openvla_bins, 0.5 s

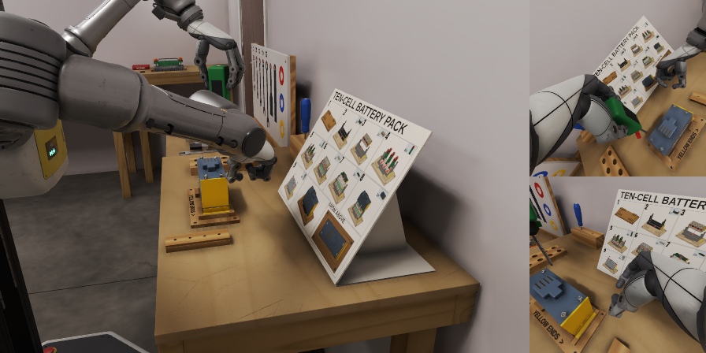R -41 3 909, -21 65 73, 89 -18 41, 5, tips 17 35 122, 18 66 124, 7 46 80, -11 43 71. L -107 -221 1009, 3 93 36, -98 -4 19, 36, tips 14 -24 134, 26 -76 136, 6 -77 135, -11 -71 131. Base. Camera 448, -2 -93 -36

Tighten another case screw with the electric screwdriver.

128 128 128 128 128 128 12 128 128 128 128 128 128 128 128 128 128 128 128 124 124 127 128 133 130 52 128 128 128 128 128 128 128 128 128 128 128 128 128 128 128
